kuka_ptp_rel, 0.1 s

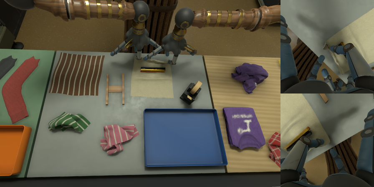R joints 42 67 -132 132 44 -78 -85, 334 -91 62, 0 0 -100, -99 -16 0, 36, tips 0 -28 179, 144 0 159, 0 28 179, -146 0 158. L joints 48 63 -129 130 44 -84 -76, 358 101 62, 0 1 -100, 99 16 0, 34, tips 0 27 179, 146 0 158, 0 -27 179, -144 0 159. Torso joints 478. Base. Camera 890 -125 800, -37 7 -93, 1 100 7

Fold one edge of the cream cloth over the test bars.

R: PTP_REL {A1 0.08, A2 -0.40, A3 -0.47, A4 -0.68, A5 -0.37, A6 0.43, A7 0.13}
R: GRIP(35.7)
L: PTP_REL {A1 -0.07, A2 -0.26, A3 -0.44, A4 -0.66, A5 -0.41, A6 0.50, A7 -0.12}
L: GRIP(34.3)
